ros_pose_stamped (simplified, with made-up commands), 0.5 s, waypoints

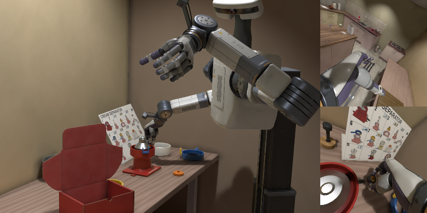R 284 -659 112, 0 0 -100, 39 -92 0, 14, tips 15 26 124, 15 66 125, 7 44 64, -10 41 58, -21 40 53. L 448 512 625, 87 16 -46, 19 -98 1, 96, tips 15 12 123, 21 -106 124, 4 -106 125, -13 -107 122, -28 -104 102. Base. Camera 596 1618 723, -15 -97 -18, -99 15 3
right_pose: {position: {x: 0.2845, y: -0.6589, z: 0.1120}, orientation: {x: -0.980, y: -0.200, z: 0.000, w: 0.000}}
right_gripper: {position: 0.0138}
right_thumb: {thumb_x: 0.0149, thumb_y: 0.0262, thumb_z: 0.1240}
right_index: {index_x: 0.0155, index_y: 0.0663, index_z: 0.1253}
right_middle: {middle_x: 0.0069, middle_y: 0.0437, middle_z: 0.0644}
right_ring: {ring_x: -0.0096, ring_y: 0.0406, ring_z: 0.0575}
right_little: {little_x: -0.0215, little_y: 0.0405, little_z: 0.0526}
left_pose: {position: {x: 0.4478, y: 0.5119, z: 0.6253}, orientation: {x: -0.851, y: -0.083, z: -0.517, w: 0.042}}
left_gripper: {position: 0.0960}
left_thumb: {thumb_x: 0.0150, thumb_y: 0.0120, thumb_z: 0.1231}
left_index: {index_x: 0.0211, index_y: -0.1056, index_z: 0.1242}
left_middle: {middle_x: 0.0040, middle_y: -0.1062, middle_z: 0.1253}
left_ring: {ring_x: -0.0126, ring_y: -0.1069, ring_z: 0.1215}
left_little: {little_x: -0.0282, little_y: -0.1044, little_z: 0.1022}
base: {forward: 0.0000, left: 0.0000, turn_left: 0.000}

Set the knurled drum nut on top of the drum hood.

right_pose: {position: {x: 0.3179, y: -0.5929, z: 0.1940}, orientation: {x: -0.935, y: -0.355, z: 0.000, w: -0.001}}
right_gripper: {position: 0.0000}
right_thumb: {thumb_x: 0.0160, thumb_y: 0.0411, thumb_z: 0.1204}
right_index: {index_x: 0.0169, index_y: 0.0525, index_z: 0.1210}
right_middle: {middle_x: 0.0069, middle_y: 0.0442, middle_z: 0.0634}
right_ring: {ring_x: -0.0106, ring_y: 0.0423, ring_z: 0.0559}
right_little: {little_x: -0.0215, little_y: 0.0414, little_z: 0.0507}
left_pose: {position: {x: 0.4476, y: 0.5121, z: 0.6257}, orientation: {x: -0.851, y: -0.083, z: -0.517, w: 0.043}}
base: {forward: 0.0001, left: 0.0000, turn_left: 0.000}
